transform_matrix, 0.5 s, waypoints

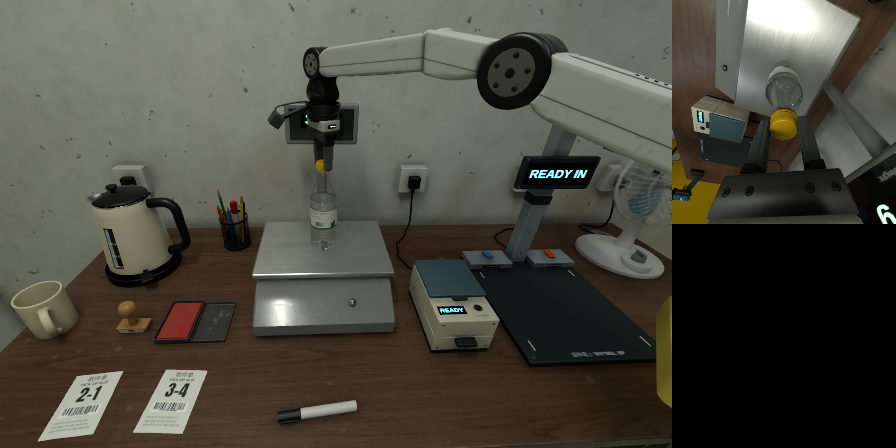R 756 -51 321, 0 0 -100, 95 -30 0, 30. Camera 311 414 551, 56 -65 -52, -75 -67 2
matrix: 0.299 0.954 -0.003 0.756 0.954 -0.299 -0.003 -0.051 -0.004 -0.002 -1.000 0.321; gripper: 0.030

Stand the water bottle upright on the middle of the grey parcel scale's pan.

matrix: 0.299 0.954 -0.002 0.756 0.954 -0.299 -0.004 -0.051 -0.004 -0.001 -1.000 0.319; gripper: 0.058
